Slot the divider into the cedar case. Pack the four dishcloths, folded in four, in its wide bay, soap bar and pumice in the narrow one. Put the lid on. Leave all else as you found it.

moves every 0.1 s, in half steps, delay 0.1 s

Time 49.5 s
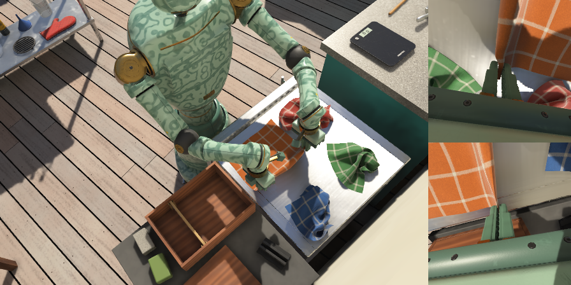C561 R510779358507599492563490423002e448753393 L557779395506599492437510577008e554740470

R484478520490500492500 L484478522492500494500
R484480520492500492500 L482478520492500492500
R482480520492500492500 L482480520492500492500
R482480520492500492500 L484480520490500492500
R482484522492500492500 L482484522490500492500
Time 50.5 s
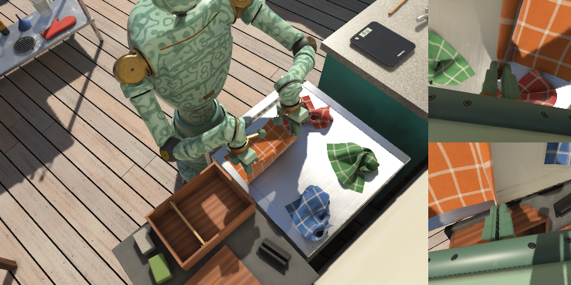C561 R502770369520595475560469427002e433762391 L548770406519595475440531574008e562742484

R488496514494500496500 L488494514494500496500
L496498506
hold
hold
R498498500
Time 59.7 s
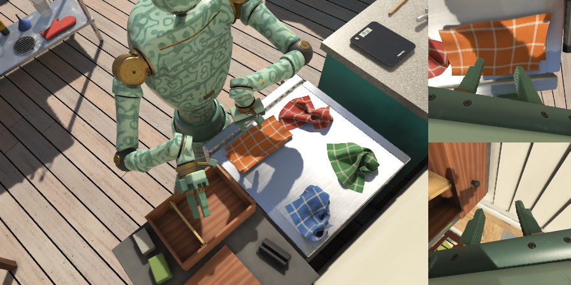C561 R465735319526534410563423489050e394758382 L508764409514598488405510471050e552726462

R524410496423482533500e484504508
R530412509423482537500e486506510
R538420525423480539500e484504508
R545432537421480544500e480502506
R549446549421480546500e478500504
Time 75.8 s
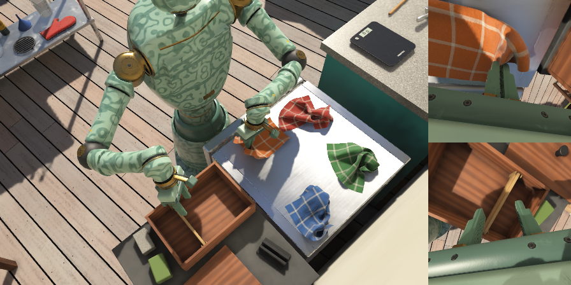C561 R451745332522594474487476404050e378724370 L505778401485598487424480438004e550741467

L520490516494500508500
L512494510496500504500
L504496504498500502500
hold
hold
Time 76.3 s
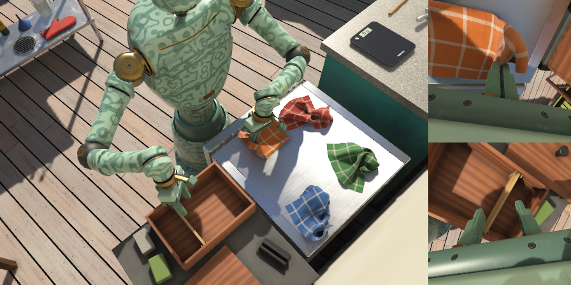C561 R451745332522594474487476404050e378724370 L509776404479596482425473439003e554743474

hold
hold
L512502510494500508500
L526504519488500516500
L534506525486500518500
L534506523486500518500
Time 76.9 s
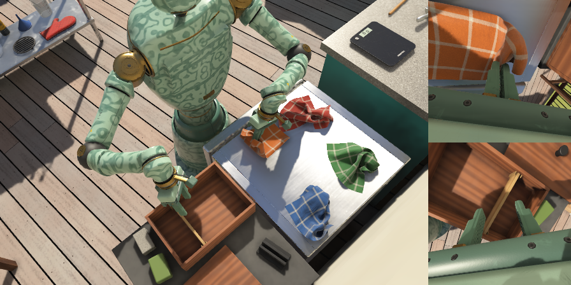C561 R451745332522594474487476404050e378724370 L512777406472593477428464441003e557746479

L530510521484500518500
L528516521484500518500
L528518521486500518500
L528518519486500518500e493534558
L522518518488500516500
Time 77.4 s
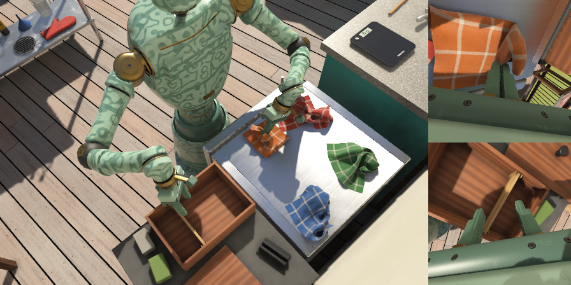C561 R451745332522594474487476404050e378724370 L520780412457583465435445447003e559755497

L518518516490500512500
L516518514490500510500
L514518512492500510500
L510510508
L504504502498498502500
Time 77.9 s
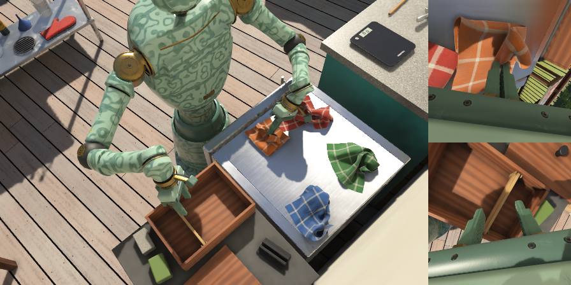C561 R451745332522594474487476404050e378724370 L525785416448575459442434453003e557761508

L500500500
hold
hold
hold
L500498502500502500507
L500496502500502500517
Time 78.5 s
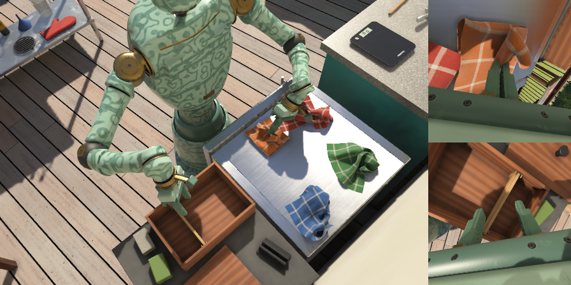C561 R451745332522594474487476404050e378724370 L526785416448574458442433453003e557761509

L500494502
L500494502500500500510
L500494502
L502494502500500500503
L510490508
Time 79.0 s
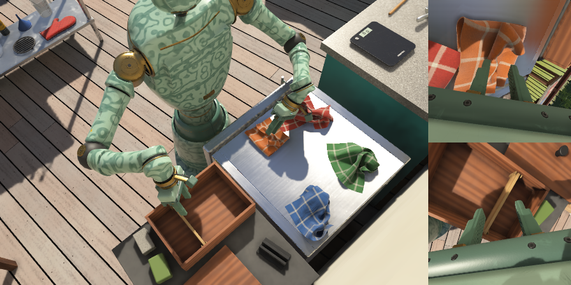C561 R451745332522594474487476404050e378724370 L526784416448574458442433453030e557761509

L520484516500500498503
L524482522
L524482522502500498504
L522482520504500498500
L522478520502500496503
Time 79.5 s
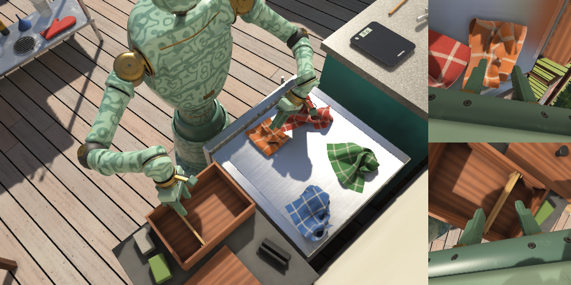C561 R451745332522594474487476404050e378724370 L531781420449575459441434453040e561757512

L522468526502504486500
L519456532504508476503
L517450532503510472500e526458504
L519450532503510472504e524458502
L519450534503508472500
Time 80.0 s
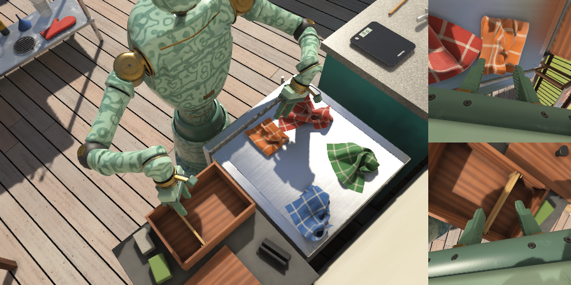C561 R451745332522594474487476404050e378724370 L536771427459583463430445454046e567749515

L517452532504508474500
L510470520504506484500
hold
hold
hold
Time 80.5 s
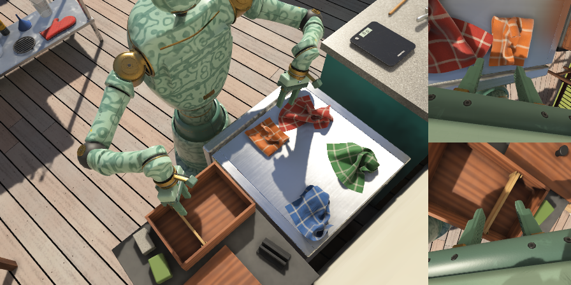C561 R451745332522594474487476404050e378724370 L540762433473590467419460457050e572739516

R523506530504510502500 L508496508500504496500
R545514557506518502503 L518494516500508492500
R557516571508520500500 L524494520502510488500
R557516571508518500500 L522494520502510488500
R555516569510520500500 L520494520502510488500
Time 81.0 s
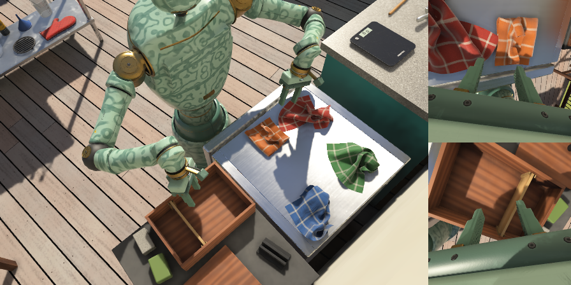C561 R459747341519595475477479405053e384724368 L543761435476592469415465461050e572737518

R555516569510520500500 L522494520502510488500
R555516569508520500500 L522494520502510488500
R555518569508520502503e562500491 L522494520502510488500
R555518569510520500500e568500495 L522494518502510488500
R557516569510520500503e566496497 L522494518502512488500
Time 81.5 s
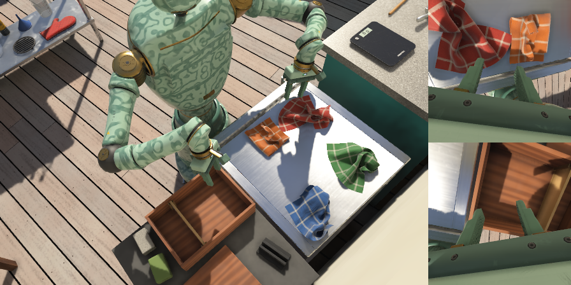C561 R474752360514597479460486409055e399722365 L549760440484595472408475468050e574734521

R555516569508520500500e568492501 L522492520500510488500
R555516571508520500500e570494503 L522492520500510488500
R555516571510518500500e570496507 L522494518502510488500
R555516569510518500500e570498511 L522494518502510488500
R555516567508520500500e568496515 L522494518502510488500
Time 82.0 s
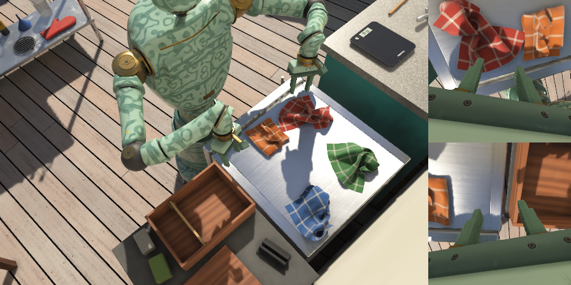C561 R490757378510598485444493417058e418721365 L555758445492596474404486478050e574731525

R553518567508520500500e568500519 L520494520502510490500
R547530557508516502500e558514521 L520496518502512490500
R539544545508512504500 L518498516504516490500
R533550539508512504500 L516498514504516492500
R533552539508512504500 L516498516504516492500
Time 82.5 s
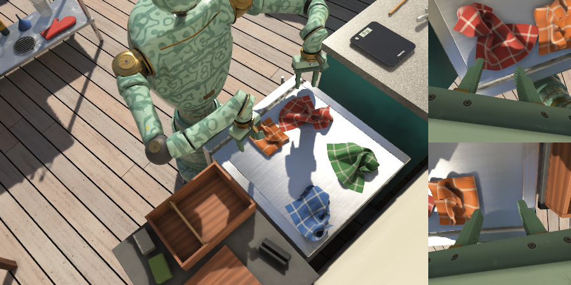C561 R503765394506599490431497427058e435723371 L561757450499597477401496489050e574729529

R533550539508510504500 L516500516504518492500
R533550541508510504497 L518500516504518492500
R533550539508512504500e535538533 L518500514504516492500
R531548535508510504500 L516500514504516492500e498502508
R518530524504506502500 L510500510502510494500e498506504
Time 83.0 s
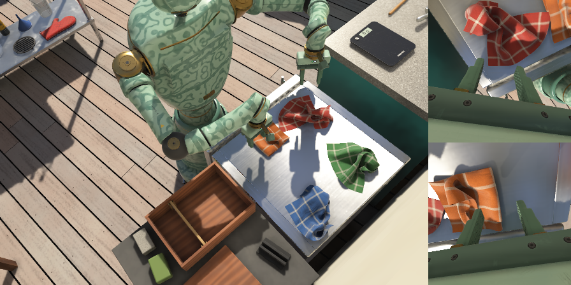C561 R512779404500600498424499435055e446731378 L566757454502598480400503505050e574728532

hold
R500498502500500498500 L498498500
hold
hold
hold
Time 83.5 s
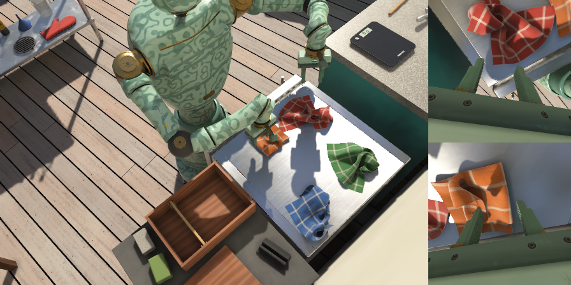C561 R515783407499600500422499437055e448734381 L567757455504598481401506509050e574729532

hold
hold
R498500498
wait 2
R498498500
hold
R498502500500500500491
R496518496
R494534492
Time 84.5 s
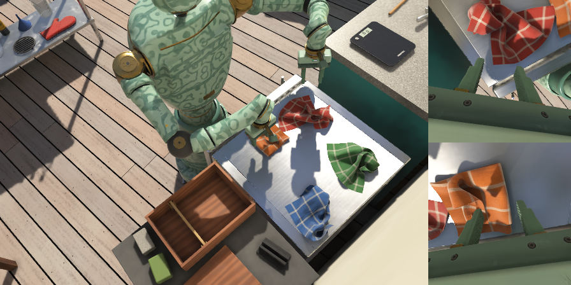C561 R514783407500600500422500437047e448734381 L567757455504598481401506509050e574729532

R494536494
R498526498500500498500
R498512500
hold
R500500500
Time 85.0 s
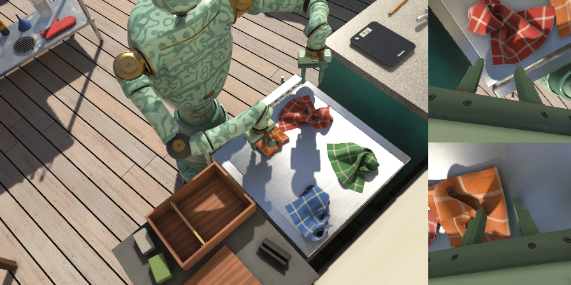C561 R513790406500600500422500437046e446739382 L567757455504598481401506509050e574729532

hold
hold
R498500502
R498502502
R500504500
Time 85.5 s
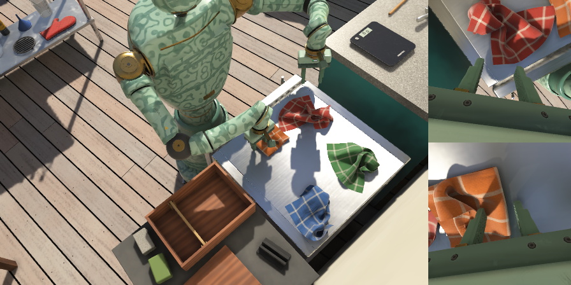C561 R513790406500600500422500437046e446739382 L567757455504598481401506509050e574729532

R500506500
hold
R498504500
R498504500
R500506500
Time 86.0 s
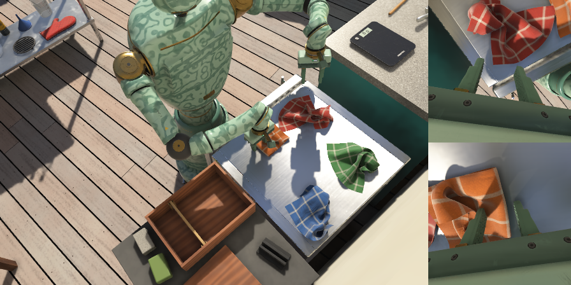C561 R513792406500600500422500437046e445740382 L567757455504598481401506509050e574729532

R500506500
hold
R498504500
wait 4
R498504500500500502493
hold
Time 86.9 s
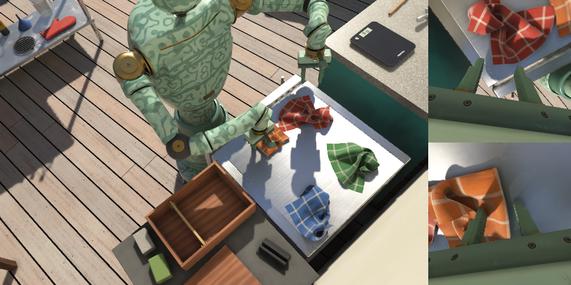C561 R514792406501600500422501437046e445740382 L567757455504598481401506509050e574729532

hold
hold
R498504500500500500492
hold
hold
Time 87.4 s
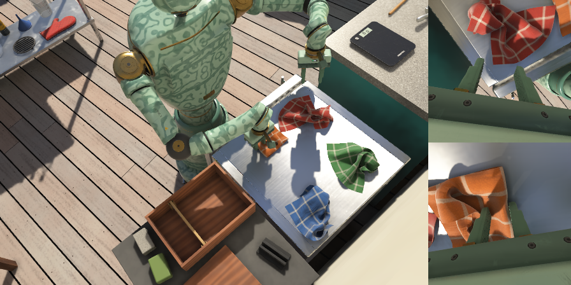C561 R514792406501600501422501437031e445740382 L567757455504598481401506509050e574729532

hold
R498504500498500502490
R498504500498500502490
hold
hold
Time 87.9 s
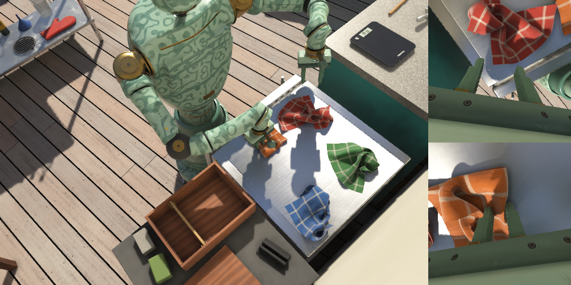C561 R514792406501600500422501437021e445740382 L567757455504598481401506509050e574729532

R498504498500500502492
hold
hold
hold
R500504500500500500494
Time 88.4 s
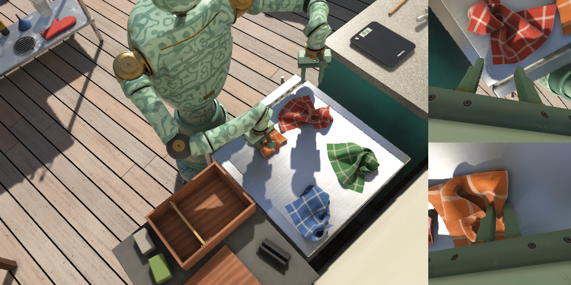C561 R513792406500600500422500437014e445740382 L567757455504598481401506509050e574729532

hold
hold
hold
R498504500500500500495
hold
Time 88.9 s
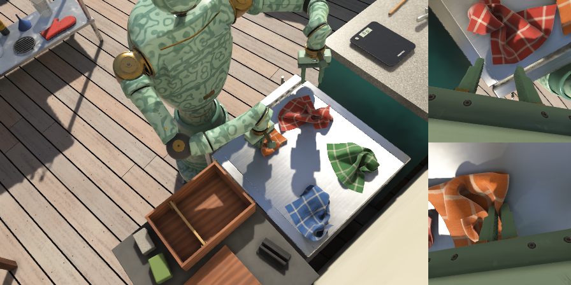C561 R514792406500600500423500437003e445740382 L567757455504598481401506509050e574729532

R498504502
hold
hold
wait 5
R498486500
R498468500
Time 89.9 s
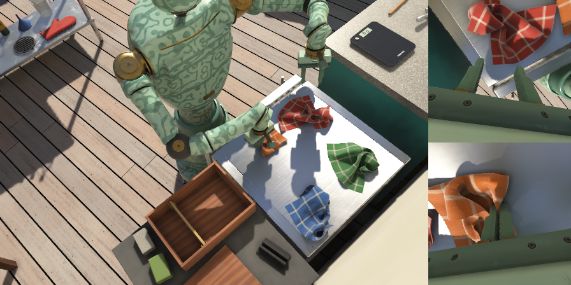C561 R514792406500600500423501437003e445740382 L567757455504598481401506509050e574729532

R500456498498502502500
R500452498
R498448492498500500500
R496444484496500496500
R494442480496500496500
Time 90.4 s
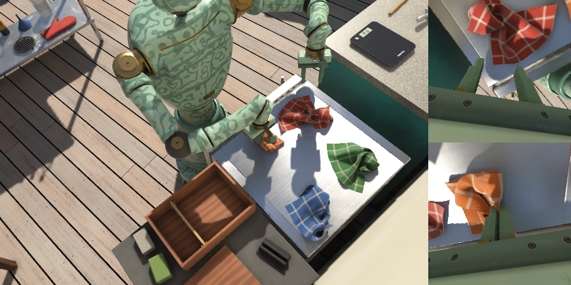C561 R513779404500600499422499437003e447732379 L567757455504598481401506509050e574729532

R492442480496500496500
R492442480496500498500e490464486
R494442480496500498500e492466488
R494440480496500496500
R494446482496500496500
